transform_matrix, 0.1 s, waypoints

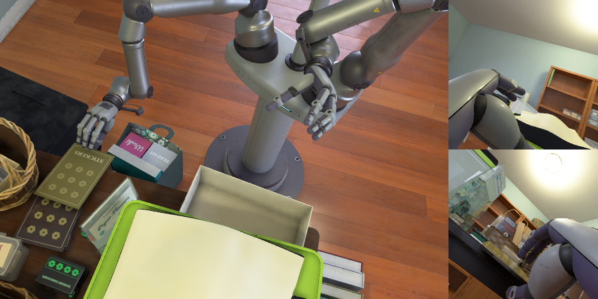R 679 -266 4, 84 30 -45, 39 25 89, 48, tips 16 19 137, 25 83 138, 6 84 138, -15 84 134. L 443 205 408, 97 -9 -24, -21 -83 -52, 106, tips 17 12 136, 28 -115 137, 5 -116 138, -18 -116 134. Camera 927 358 1033, -44 -27 -86, -66 75 10
right matrix: -0.381 0.387 0.840 0.679 0.920 0.246 0.304 -0.266 -0.089 0.889 -0.450 0.004; gripper: 0.048; thumb: 0.016 0.019 0.137; index: 0.025 0.083 0.138; middle: 0.006 0.084 0.138; ring: -0.015 0.084 0.134
left matrix: 0.151 -0.210 0.966 0.443 -0.554 -0.827 -0.093 0.205 0.819 -0.521 -0.242 0.408; gripper: 0.106; thumb: 0.017 0.012 0.136; index: 0.028 -0.115 0.137; middle: 0.005 -0.116 0.138; ring: -0.018 -0.116 0.134

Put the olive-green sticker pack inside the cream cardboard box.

right matrix: -0.381 0.388 0.839 0.680 0.920 0.246 0.304 -0.265 -0.089 0.888 -0.451 0.004; middle: 0.005 0.083 0.138
left matrix: 0.159 -0.223 0.962 0.443 -0.553 -0.827 -0.101 0.205 0.818 -0.516 -0.254 0.407
